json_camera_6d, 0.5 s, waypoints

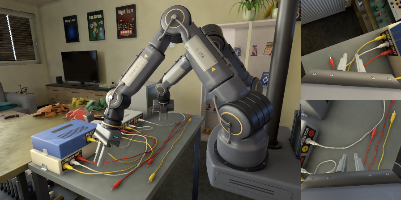R 75 105 1026, 4 79 61, 100 -1 -5, 21. L -177 211 617, -30 95 -2, -60 -18 78, 21. Base. Camera 1180, -2 -97 -24
{"right": {"position": [0.075, 0.105, 1.026], "rotation": [0.038, -0.613, 0.789, 0.999, -0.006, -0.052], "gripper": 0.021}, "left": {"position": [-0.177, 0.211, 0.617], "rotation": [-0.742, -0.247, -0.623, -0.598, -0.176, 0.782], "gripper": 0.021}, "base": [0.000, 0.000, 0.000]}

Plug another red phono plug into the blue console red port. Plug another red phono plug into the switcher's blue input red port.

{"right": {"position": [0.168, 0.099, 1.089], "rotation": [0.419, -0.596, 0.685, 0.883, 0.092, -0.460], "gripper": 0.021}, "left": {"position": [-0.103, 0.226, 0.598], "rotation": [-0.448, -0.195, -0.872, -0.877, -0.094, 0.472], "gripper": 0.021}, "base": [0.000, 0.000, 0.000]}
